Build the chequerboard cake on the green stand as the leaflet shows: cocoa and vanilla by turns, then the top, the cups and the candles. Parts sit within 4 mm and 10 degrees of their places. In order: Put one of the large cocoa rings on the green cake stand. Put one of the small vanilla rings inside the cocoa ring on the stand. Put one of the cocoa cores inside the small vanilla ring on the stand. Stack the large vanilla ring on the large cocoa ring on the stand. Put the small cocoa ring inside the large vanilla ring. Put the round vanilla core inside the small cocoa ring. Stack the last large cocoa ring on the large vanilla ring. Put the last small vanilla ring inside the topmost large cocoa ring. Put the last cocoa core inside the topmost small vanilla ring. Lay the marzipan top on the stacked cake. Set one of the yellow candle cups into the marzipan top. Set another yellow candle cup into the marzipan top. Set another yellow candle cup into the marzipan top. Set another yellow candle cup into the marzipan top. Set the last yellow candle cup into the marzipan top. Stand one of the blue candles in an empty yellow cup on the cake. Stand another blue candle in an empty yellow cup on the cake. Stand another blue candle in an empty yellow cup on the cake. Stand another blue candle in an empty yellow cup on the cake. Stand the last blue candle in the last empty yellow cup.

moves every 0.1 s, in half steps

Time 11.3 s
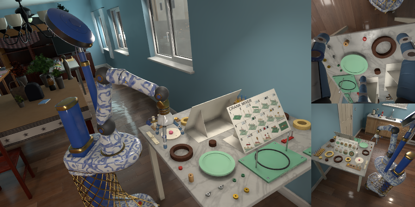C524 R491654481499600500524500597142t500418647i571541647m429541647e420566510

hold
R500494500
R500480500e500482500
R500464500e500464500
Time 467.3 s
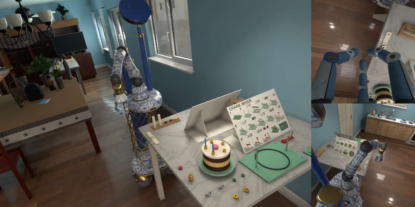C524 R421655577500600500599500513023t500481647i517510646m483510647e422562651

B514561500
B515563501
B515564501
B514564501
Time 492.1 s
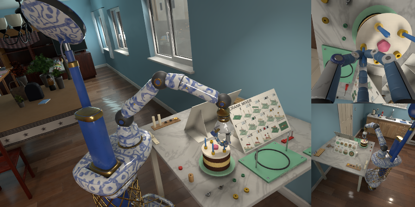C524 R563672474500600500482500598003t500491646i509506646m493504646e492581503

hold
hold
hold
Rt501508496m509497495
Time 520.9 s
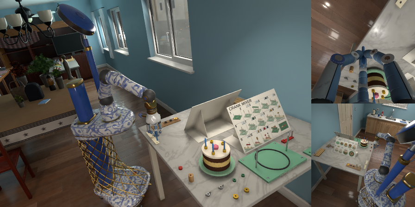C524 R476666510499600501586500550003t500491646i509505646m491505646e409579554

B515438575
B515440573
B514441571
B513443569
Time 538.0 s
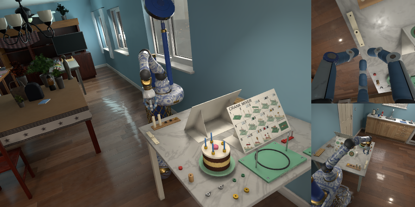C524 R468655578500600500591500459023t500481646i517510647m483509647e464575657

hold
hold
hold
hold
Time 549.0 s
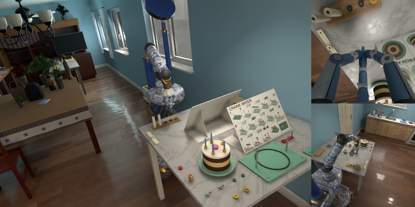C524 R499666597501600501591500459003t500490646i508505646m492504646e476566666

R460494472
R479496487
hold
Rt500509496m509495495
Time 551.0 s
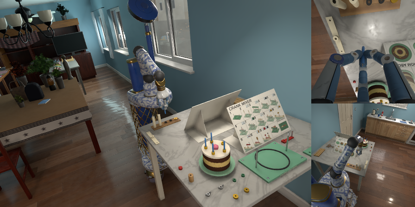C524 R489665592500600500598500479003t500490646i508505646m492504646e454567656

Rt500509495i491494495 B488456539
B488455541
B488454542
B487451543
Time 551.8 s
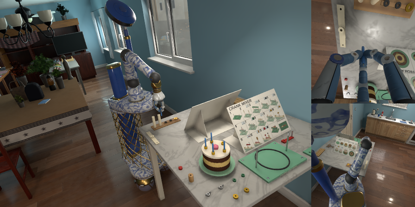C524 R482665586500600501600500505003t500490646i509505646m492504646e431567639

B486448546
B486448546
B487450545
B487450544
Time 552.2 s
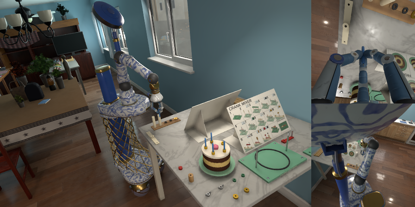C524 R478665582500600500598500519003t500490646i509505646m492504646e421567628

B487451543
B487452543
B487454541
B488455540
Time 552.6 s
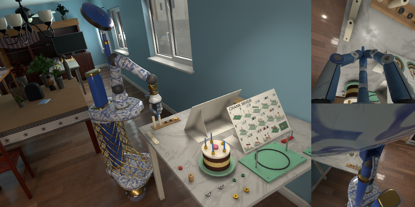C524 R475665578500600500595500531003t500490646i509505646m492504646e413567616

B489457539
B489458537
B489461535
B490464532
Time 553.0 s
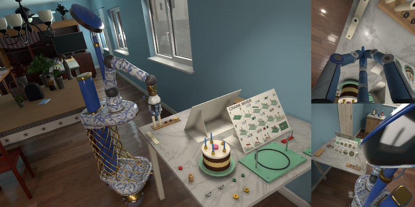C524 R474665574500600501591500542003t500490646i509505646m492504646e407567605

B491467530
B491469528
B492472525
B493475522
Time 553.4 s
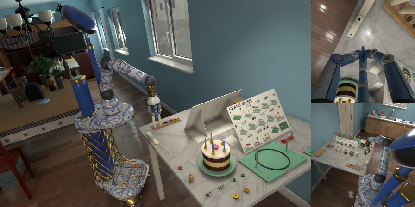C524 R473665571500600501587500549003t500490646i509505646m492504646e404567596

B494479519
B494482517
B495485513
B497488510
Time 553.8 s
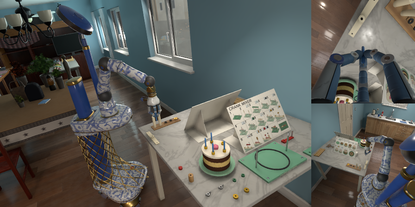C524 R472665570500600500585500553003t500490646i509505646m492504646e402567591

B498492507
B499496504
hold
hold
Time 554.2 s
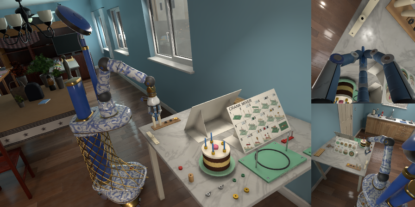C524 R472665569500600500584500554003t500490646i509505646m492504646e402567589

hold
Ri490494494
hold
hold
B500499501
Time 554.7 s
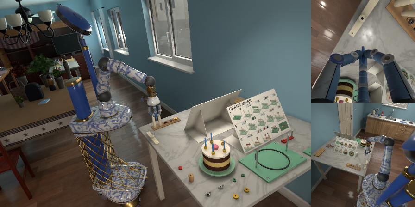C524 R472665569500600500584500554003t500490646i508505646m492505646e402567589

B501495503
B503488507
B504481511
B506475515
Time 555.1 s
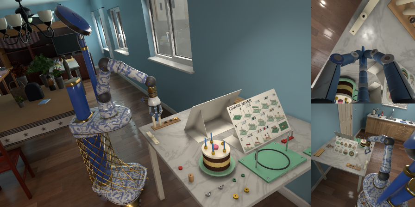C524 R474665567500600500583500555003t500490646i508505646m492505646e403567585

B507469519
B509463523
B510457526
B512453529
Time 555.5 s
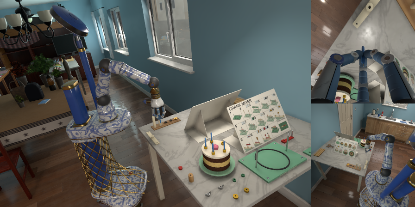C524 R480665559500600500579500561003t500490646i508505646m492505646e408567573

B513448532
B514445533
B515441536
B515439537
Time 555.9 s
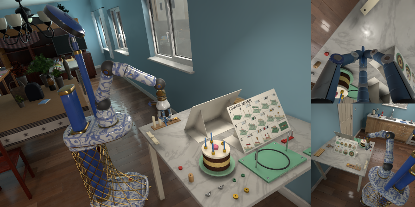C524 R489665547500600500573500568003t500490646i508505646m492505646e416567554

B516436539
B516435539
B516435540
B517435540
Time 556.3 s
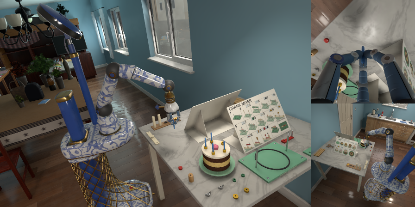C524 R502665535500600500564500577003t500490646i508505646m492505646e429567533

B517435539
B516437538
B515440536
B514442535
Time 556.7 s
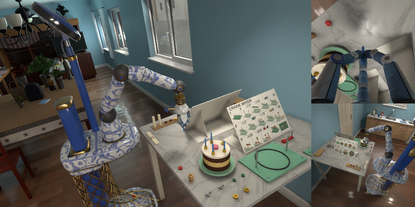C524 R516665524500600500555500584003t500490646i508505646m492505646e444567514

B513445534
B512450531
B511455527
B510460524
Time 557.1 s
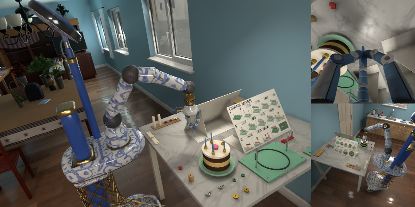C524 R528665517500600500547500588003t500490646i508505646m492505646e457567500

B509465521
B507471518
B505477514
B503484510
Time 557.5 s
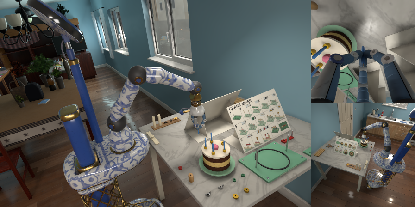C524 R536665513500600500542500591003t500490646i508505646m492505646e466567492

B502490506
hold
hold
hold
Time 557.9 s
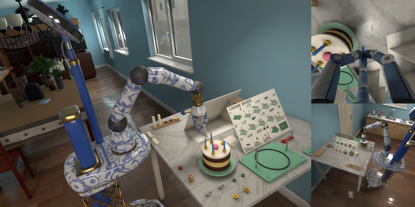C524 R537665513500600500541500591003t500490646i508505646m492505646e468567491

hold
R522492495
R546482492
R567476484
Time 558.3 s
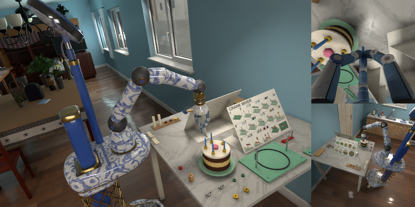C524 R542663512500600500541500591003t500490646i508505646m492505646e470569490

R583472474
R584478451
R572492432
R554510419
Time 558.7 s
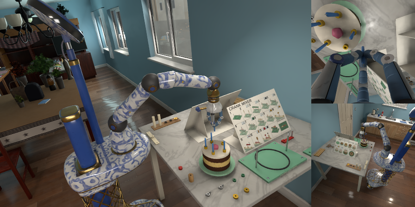C524 R559659503499600501541500591003t500490646i508505646m492505646e482580488

R534524418
R519532439
R508534468498500496500
R503522490
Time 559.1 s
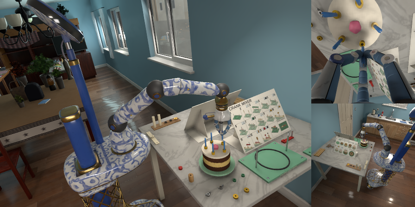C524 R565666490500600500541500591003t500490646i508505646m492505646e485586483

hold
hold
hold
R500502500
R500504502
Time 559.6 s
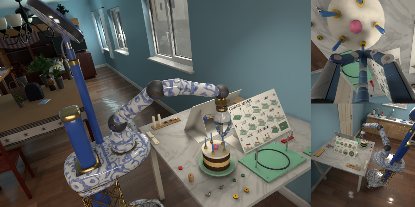C524 R565667490500600500541500591003t500490646i508505646m492505646e485586483

R500506502
R500508500
R500508500
R500508500
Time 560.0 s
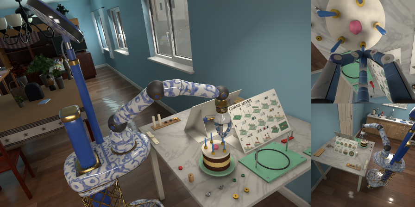C524 R565668490500600500541500591003t500490646i508505646m492505646e486586483

R500508500
R500510500
R498510500
R498510500
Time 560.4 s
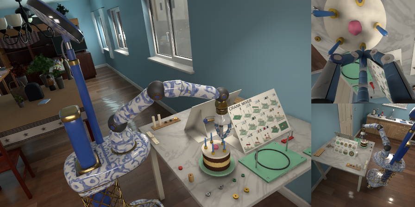C524 R565670490500600500541500591003t500490646i508505646m492505646e486587483

R500508500
R500508500
R500506500
hold
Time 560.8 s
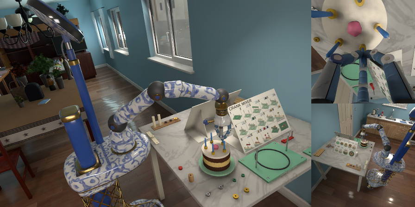C524 R565672490500600500541500591003t500490646i508505646m492505646e486587483

Rt501508495i489494494m509496495
hold
hold
hold
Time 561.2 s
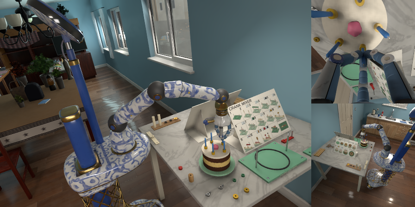C524 R565672490500600500541500591003t500490645i508506646m492505646e486587483

hold
Rt500504498i495497497m505497497
Rt500500501i499500500m501500500
Rt500499500i501500500m499500500
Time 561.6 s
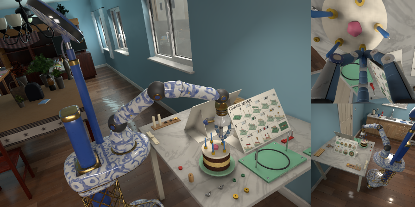C524 R565672490500600500541500591005t500489646i509506647m492505647e486587483

Rt500499500i501501500m499501500
R500500500t500498499i502501499m498501499
Rt500497500i502501500m498502500
Rt500491500i508505500m491505500
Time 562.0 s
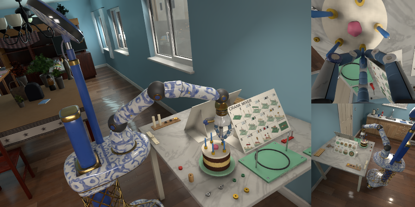C524 R565672490500600500541500591010t500487646i511507646m489507646e486587483

Rt500485501i513507500m487507500
Rt500482501i516509500m484509500
Rm487507500
Ri508504500
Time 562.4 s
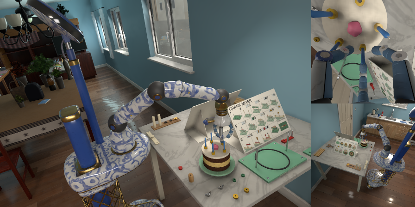C524 R565672490500600500541500591046t500468647i526516647m474515646e486587483

hold
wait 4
R500498500
hold
R500490500
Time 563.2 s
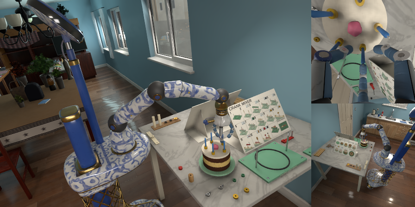C524 R565672490500600500541500591050t500467647i529517646m471517646e486587483

R500478500
R500460500
R500446500
R500432500
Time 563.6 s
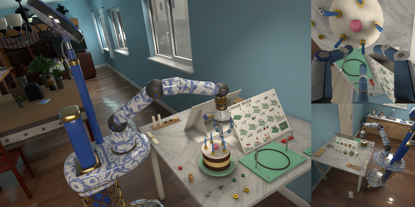C524 R565662490501600500541500591050t500467647i529517646m471517646e485585484

R500420500
R500416500
R498422502
R500438500
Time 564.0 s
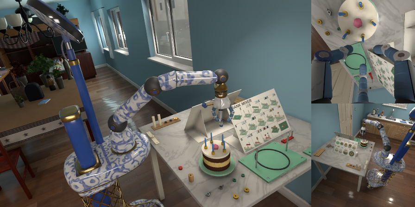C524 R565645490501600500541500591050t500467647i529517646m471517646e483582486

R500454500
R500474500
R500488500
R500498500
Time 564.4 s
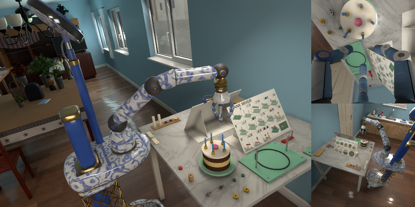C524 R565640490501600500541500591050t500467647i529517646m471517646e483582487

hold
hold
hold
hold
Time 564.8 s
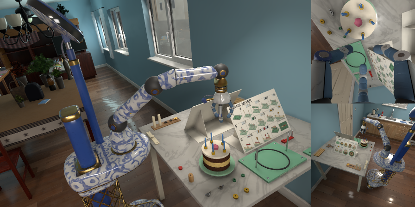C524 R565640490500600500541500591050t500467647i529517646m471517646e483582487

hold
hold
hold
hold
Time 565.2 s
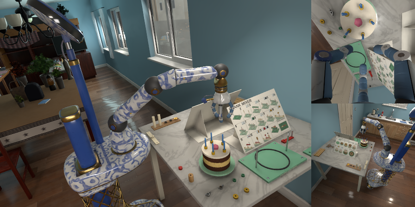C524 R565640490500600500541500591050t500467647i529517646m471517646e483582487

done
